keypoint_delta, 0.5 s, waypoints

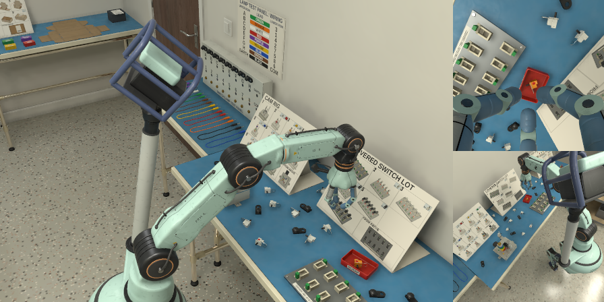R 361 1022 1223, -1 100 0, 83 1 56, 19, tips 0 -17 146, 16 9 146, -15 9 146. Base. Camera 1284, 0 55 83, 100 1 0

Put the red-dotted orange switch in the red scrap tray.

done
